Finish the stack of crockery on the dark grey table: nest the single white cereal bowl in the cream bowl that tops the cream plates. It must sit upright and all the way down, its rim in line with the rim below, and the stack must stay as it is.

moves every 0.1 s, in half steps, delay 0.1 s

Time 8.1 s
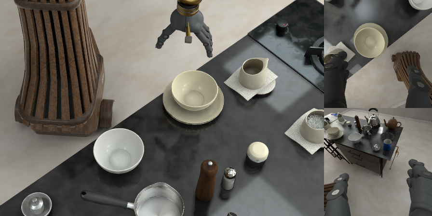C554 R320771457573560467462495408126t500425645i523574647m500574647r477574647e298752558 L525795517500600500400500507126t500576645i523426647m500426647r477426647e543708595

hold
E497490
E490464
E481434
E475412
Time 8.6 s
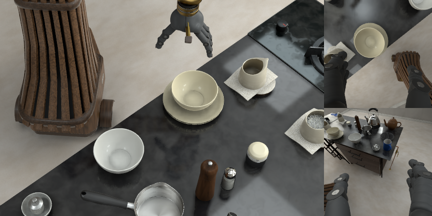C554 R320771457573560467462495408126t500425645i523574647m500574647r477574647e298752558 L525795517500600500400500507126t500576645i523426647m500426647r477426647e543708595

E475411
E481432
hold
hold
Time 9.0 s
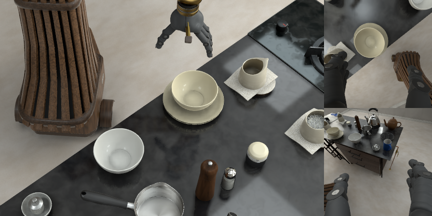C554 R320771457573560467462495408126t500425645i523574647m500574647r477574647e298752558 L525795517500600500400500507126t500576645i523426647m500426647r477426647e543708595

hold
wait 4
Lt500502499i500498499m500498499r500498499
Lt500509495i500491496m500491496r500491496
Lt500518488i500481489m500481489r500481489
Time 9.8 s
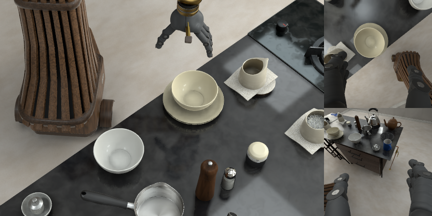C554 R320771457573560467462495408126t500425645i523574647m500574647r477574647e298752558 L525795517500600500400500507126t500578644i523424646m500424646r477424646e543708595

Lt500524483i500478487m500478487r500478487
Lt500521483i500481486m500481486r500481486
Lt500513488i500487490m500487490r500487490
hold
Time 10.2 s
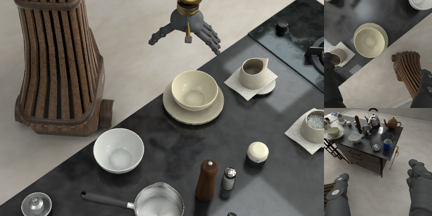C554 R320771457573560467462495408126t500425645i523574647m500574647r477574647e298752558 L525795517500600500400500507126t500598629i523402633m500402633r477402633e543708595

hold
Li500499499m500499499r500499499
L506508487496498500500
L517522466484494499500
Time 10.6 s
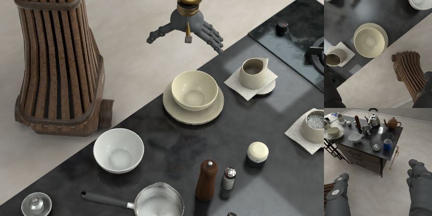C554 R320771457573560467462495408126t500425645i523574647m500574647r477574647e298752558 L525795516500600500400500507126t500602625i523398629m500398629r477398629e543708595

L523538448477490500500
L521552435472490499500
L508562430472490499500
L493566428475490499500
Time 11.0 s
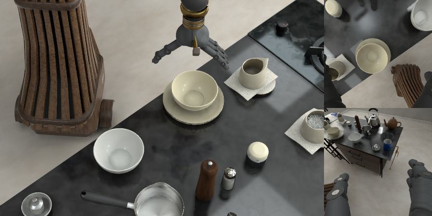C554 R320771457573560467462495408126t500425645i523574647m500574647r477574647e298752558 L529806502501598480400500499126t500602625i523398628m500398628r477398628e534734598

L474568428479490499500
L456564430484494499500
L442558434486496500500
L435552438488498500500
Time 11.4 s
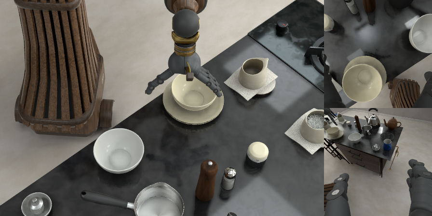C554 R320771457573560467462495408126t500425645i523574647m500574647r477574647e298752558 L521821486501595468400499493126t500602625i523398628m500398628r477398628e515756590

L427544443491500499500
L422536444493502500500
R499498502 L416530446493504500500
L412524448496506500500
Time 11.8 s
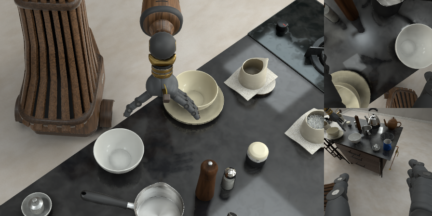C554 R320771457573560467462495408126t500425645i523574647m500574647r477574647e298752558 L506829475501593463400499495126t500602625i523398628m500398628r477398628e501765582

L413518451496506500500
L412512452496506500500
L417508460497506501500
L428504467497506501500
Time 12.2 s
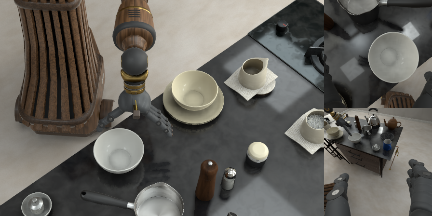C554 R319771457573560467462495408126t500425645i523574647m500574647r477574647e298752558 L484833463499592461400499500126t500602625i523398628m500398628r477398628e481770571

L448502477497506501500
L476498490
hold
hold
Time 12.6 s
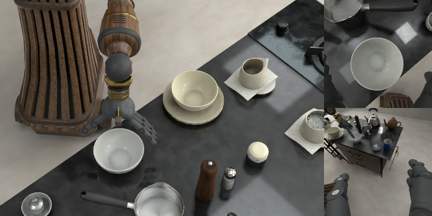C554 R319771457573560467462495408126t500425645i523574647m500574647r477574647e298752558 L477833459497591460400499503126t500602625i523398628m500398628r477398628e476771568

hold
hold
R500500500 L500516496
L499534490
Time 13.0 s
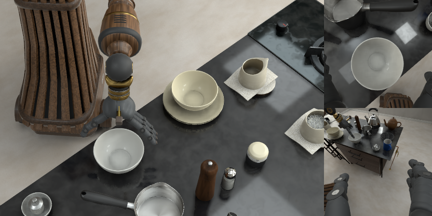C554 R319771457573560467462495408126t500425645i523574647m500574647r477574647e298752558 L477835459497591460400498503126t500602625i523398628m500398628r477398628e475771568

L499542490
L500544496
L501536498
L500526500
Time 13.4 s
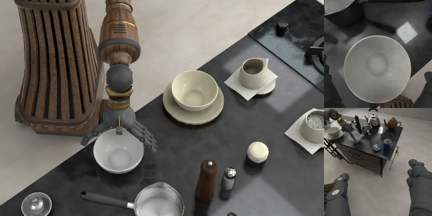C554 R320771457573560467462495408126t500425645i523574647m500574647r477574647e298752558 L477844457497591460400498503126t500602625i523398628m500398628r477398628e473769564

L499514502
hold
hold
Lt500497503i500505503m500505503r500505503
Lt500489511i500513509m500513509r500513509
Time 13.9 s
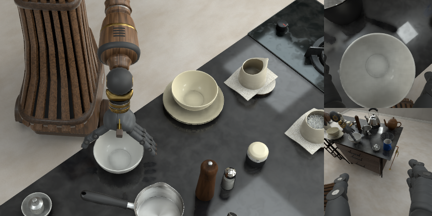C554 R320771457573560467462495408126t500425645i523574647m500574647r477574647e298752558 L477846458497591460400498503126t500602625i523398629m500398629r477398629e473769564

Lt500489510i500513508m500513508r500513508
Lt500488510i500512508m500512508r500512508
Lt500484511i500509506m500509506r500509506
Lt500486509i500513508m500513508r500513508
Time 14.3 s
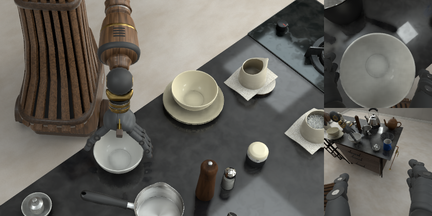C554 R320771457573560467462495408126t500425645i523574647m500574647r477574647e298752558 L477846458497591460400498503126t500591635i523412638m500412638r477412638e473769564

Lt500486509i500513508m500513508r500513508
Lt500495502i500502500m500502501r500502500
Lt500485506i500502500m500507502r500504501
Lt500474509i500507502m500512504r500509503
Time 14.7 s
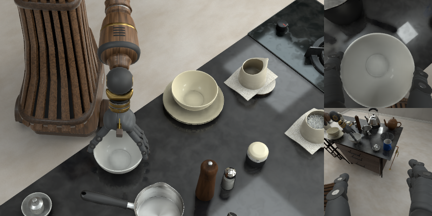C554 R320771457573560467462495408126t500425645i523574647m500574647r477574647e298752558 L477845458497591459400498503126t500585640i523421644m500416642r477418642e473769564

L502498501t500472510i500511504m500516506r500512505
L503484502t500474509i500513505m500517507r500513505
L507466504500496500500
L515450514500490500500r500511505
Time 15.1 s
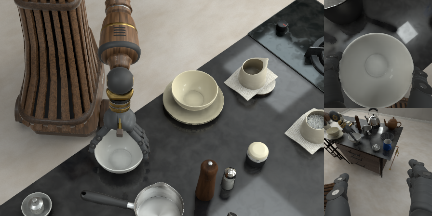C554 R320771457573560467462495408126t500425645i523574647m500574647r477574647e298752558 L477845458497592460400498503126t500581641i523421643m500416640r477419642e473770564

L526442526500486500500
L541440540500480500500t500473508i500510504m500520508r500514506
L553442552500476500500t500475508m500521509r500516507
L562452560500476500500
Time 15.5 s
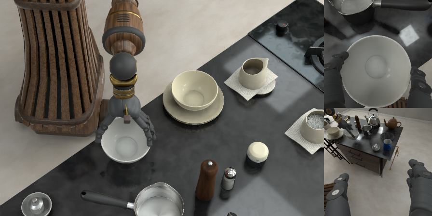C554 R320771457573560467462495408126t500425645i523574647m500574647r477574647e298752558 L485832465503591460401498489126t500578643i523431647m500417641r477419642e482772576

L566462564500476500500i500502501m500522508r500517507
L569470567500474500500
L569474567500474500500t500476508i500501500m500520507r500515506
L569478567501476498500
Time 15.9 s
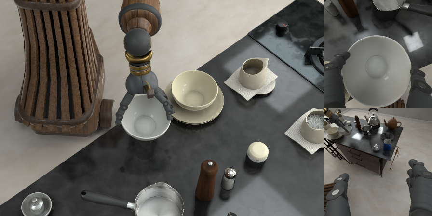C554 R320771457573560467462495408126t500425645i523574647m500574647r477574647e298752558 L500824479510591461405498470126t500579643i523432648m500418642r477420643e498768590

L571482568501476498500t500477507i500499500m500518507r500513505
L571488568500474500500t500479507
L571490568500474500500t500480507i500499500r500512505
L571494568500476500500
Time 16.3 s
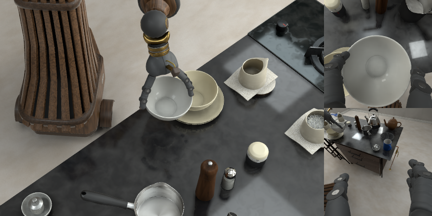C554 R320771457573560467462495408126t500425645i523574647m500574647r477574647e298752558 L516821494518591464413498452126t500579643i523431648m500418642r477420643e516757602

L568496565500476500500
L560500559502478501500t500481506
L551504550503482499500t500482506
L541510540501488498500
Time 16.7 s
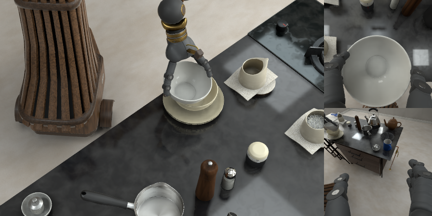C554 R320771457573560467462495408126t500425645i523574647m500574647r477574647e298752558 L529821507523591467421498438126t500579643i523431648m500418642r477420643e527745608

L528512527500494500500t500481506r500513505
L515506514
L503500507501498498500
L499498502
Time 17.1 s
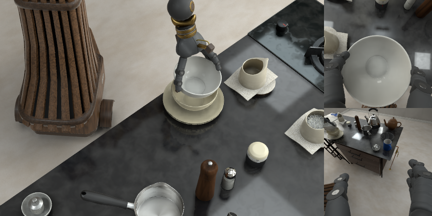C554 R320771457573560467462495408126t500425645i523574647m500574647r477574647e298752558 L536823513525592469425498434126t500579642i523431648m500418642r477420643e531739610

L498498499500500500500
hold
L499500502
L496510502498500496500
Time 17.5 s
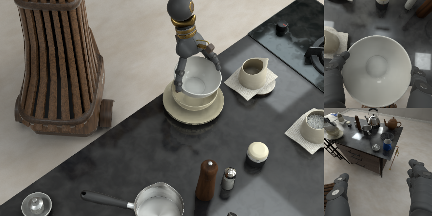C554 R320771457573560467462495408126t500425645i523574647m500574647r477574647e298752558 L536824513526592469425498433126t500579642i523431648m500418642r477420643e530739610

L492524502495500490500
L492530502494500487500
L493528503495500490500
L497526501495500492500
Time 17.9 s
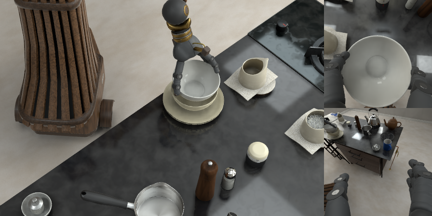C554 R320771457573560467462495408126t500425645i523574647m500574647r477574647e298752558 L535829513532588466425501433126t500579642i523431648m500418642r477420643e523749613

L499522502495500492500
L499518502497500493500
L499512502t500482507i500501500
L499504502499500497500
